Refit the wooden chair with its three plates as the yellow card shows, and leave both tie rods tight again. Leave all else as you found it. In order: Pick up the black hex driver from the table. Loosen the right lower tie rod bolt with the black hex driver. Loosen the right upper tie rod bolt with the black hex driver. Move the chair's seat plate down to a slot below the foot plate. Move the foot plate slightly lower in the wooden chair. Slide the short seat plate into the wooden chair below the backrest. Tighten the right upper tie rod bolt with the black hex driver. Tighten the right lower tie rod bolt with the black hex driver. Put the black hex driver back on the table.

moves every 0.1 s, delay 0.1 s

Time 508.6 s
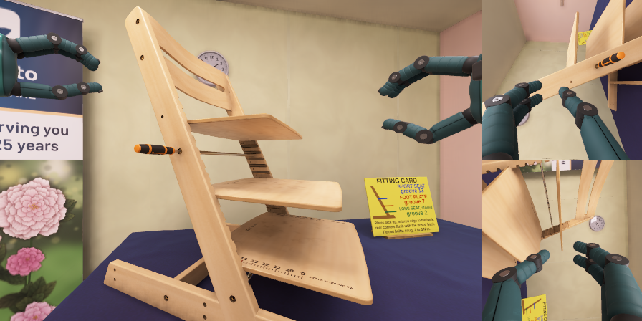C500 R561479331453498588502400499036t500473645i512526647m488526646e624527234 L431465339573500568500600501024t500504652i512462647m488462647e370451228 E497500

E500502
E498514
E494528
E493533
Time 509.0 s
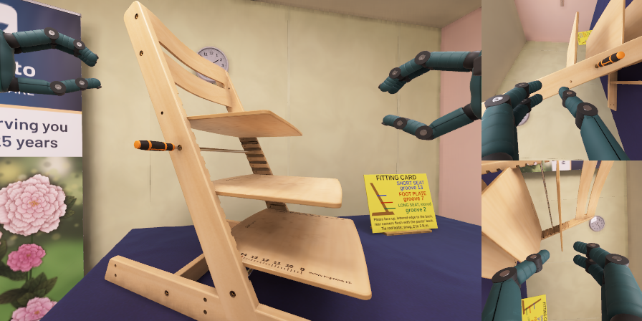C502 R561478331453498588502400499036t500473645i512526647m488526646e624527234 L430464338573500568500600501024t500504652i512462647m488462647e370450227 E497502

E495524
hold
hold
hold
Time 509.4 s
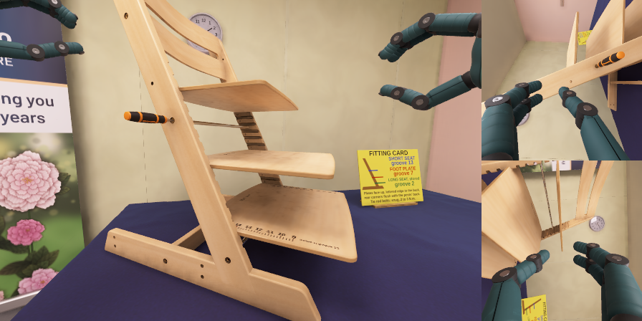C508 R559476331451498587502400499036t500473645i512526647m488526646e624524236 L428462336572500570500600501024t500504652i512462647m488462647e370448224 E496507

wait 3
Lt500507500i500491500m500487500
Lt500511499
Lt500511499
Lt500506497
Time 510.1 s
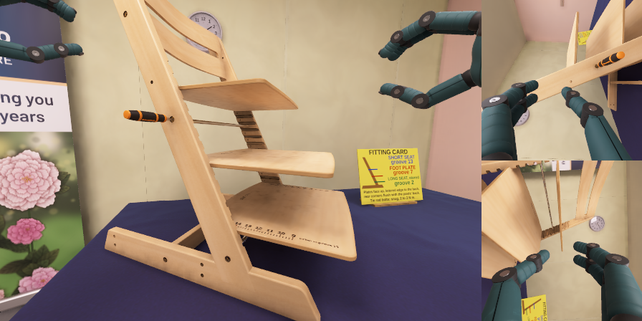C508 R559476332451498587502400499036t500473645i512526647m488526646e624524236 L428462336572500570500600501039t500510652i512455647m488452647e370448224 E496508

Lt500497495
Lt500493493
Lt500493494
hold
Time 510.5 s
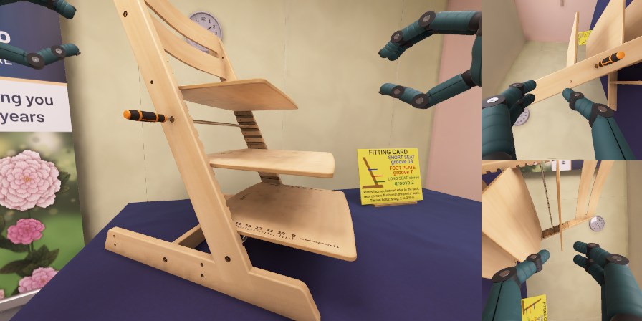C508 R559476332451498587502400499036t500473645i512526647m488526646e624524236 L428462336572500570500600501040t500509646i512453647m488450647e370448224 E496508

Lt500498499
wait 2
R502505501 L502503499500499500500
R505512503 L505507498501497500500
R508522506 L510512497501494499500
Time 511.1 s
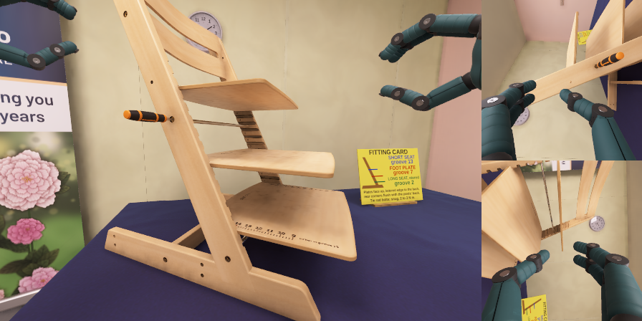C508 R559477332451498587502400499036t500473645i512526647m488526646e624525236 L429463336571499571500600501037t500506644i512453647m488450647e370448224 E496508

R511529509500499500500 L513516496501492499500
R511530509 L513517496501492500500
R511526507 L512515496501493500500
R510525507 L511514496501494499500
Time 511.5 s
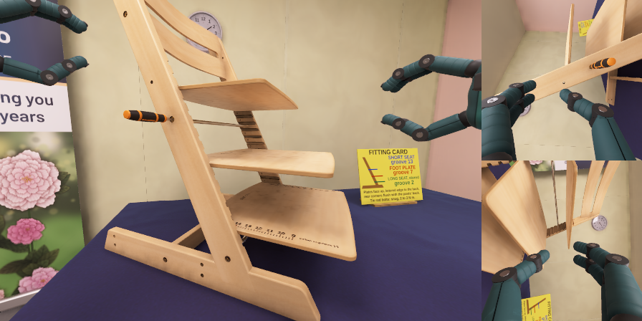C508 R564489335450498587502400499036t500473645i512526647m488526646e625527229 L434469335563498578500600503037t500506644i512453647m488450647e368452222 E496508

R510525508500499500500 L512515496501494499500
R510528508 L514516496501493500500
R511529508499499500500 L514517496501492500500
R511530509 L513518497500492499500
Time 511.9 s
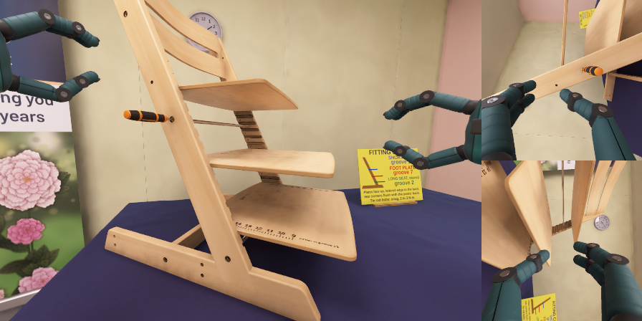C508 R568501338449498586502400499036t500473645i512526647m488526646e628525224 L439476333555496584501600504037t500506644i512453647m488450647e367456224 E496508

R510529509500499500500 L513519497499492497500
R509530509 L513521496498492495500e507497518
R511527509 L512523496495493490500
R511524509 L511524497493495484500
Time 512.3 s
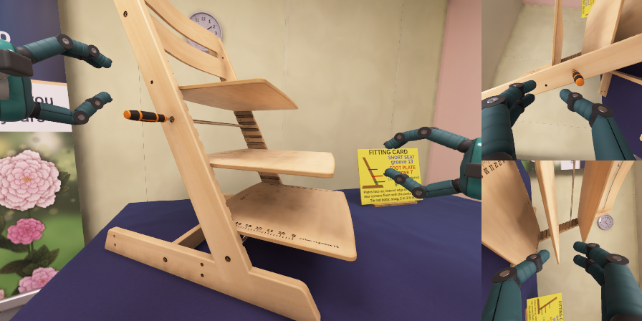C508 R572514342448499585502400499036t500473645i512526647m488526646e635512225 L445484331544495590507600502037t500506644i512453647m488450647e370455231 E496508

R507520507 L508524497490497478500
R502516506 L507520497488499473500
R501513505 L506513497487500470500
R501513505 L505507498487500470500
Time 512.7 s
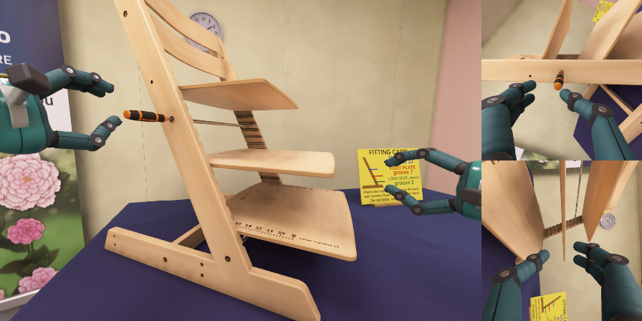C508 R575522345448498585502400499036t500473645i512526647m488526646e637502230 L448494330539496592542590487037t500506644i512453647m488450647e372461237 E496508

R501513506 L505501498487500470500
R501513506 L504497498487501470500e500501500
R502513506 L503495498486501470500
R502513505 L503494499486500470500
